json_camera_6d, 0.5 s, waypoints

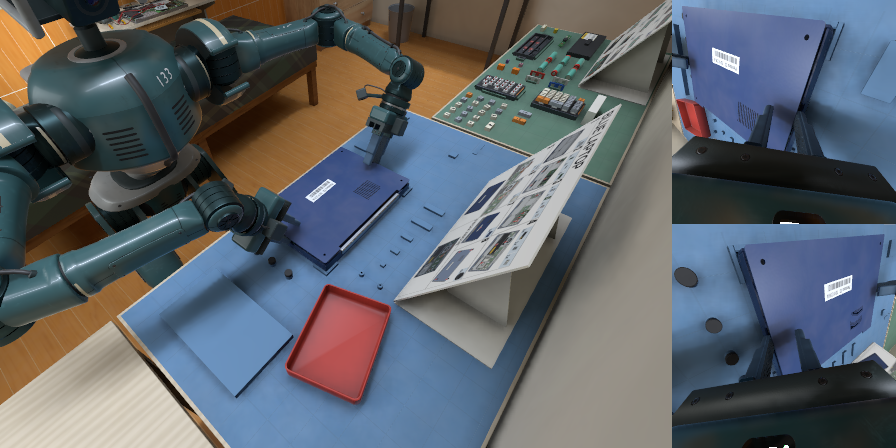R -97 13 713, 39 19 90, 50 -87 -3, 31. L 89 -158 852, -34 87 35, 54 -13 83, 30. Base. Camera 594, -3 -65 -76
{"right": {"position": [-0.097, 0.013, 0.713], "rotation": [-0.774, -0.459, 0.436, 0.496, -0.868, -0.032], "gripper": 0.031}, "left": {"position": [0.089, -0.158, 0.852], "rotation": [-0.768, -0.473, 0.432, 0.544, -0.126, 0.830], "gripper": 0.030}, "base": [0.000, 0.000, 0.000]}

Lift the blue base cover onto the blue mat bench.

{"right": {"position": [-0.141, 0.047, 0.661], "rotation": [-0.776, -0.456, 0.436, 0.490, -0.871, -0.038], "gripper": 0.030}, "left": {"position": [0.043, -0.124, 0.797], "rotation": [-0.768, -0.472, 0.432, 0.542, -0.119, 0.832], "gripper": 0.030}, "base": [0.000, 0.000, 0.000]}
